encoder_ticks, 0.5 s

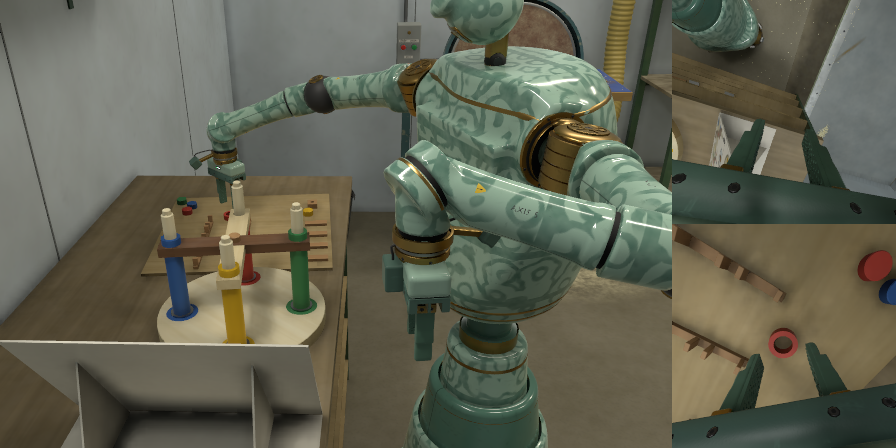R joints 70 66 -87 44 121 -82 -25, 427 -649 60, 0 0 -100, 42 -91 0, 49. L joints 101 76 -83 118 142 -127 -110, 377 372 295, -1 1 -100, 31 95 1, 44. Torso joints 390. Base. Camera 686 926 769, -30 -84 -45, -94 35 -2
2844,2796,1058,2545,3426,1118,1761,49,3196,2915,1104,3387,3669,603,791,44,390,0,0,2048

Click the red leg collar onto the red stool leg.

2793,2741,1071,2459,3430,1166,1703,49,3196,2915,1104,3387,3669,603,791,45,390,0,0,2048
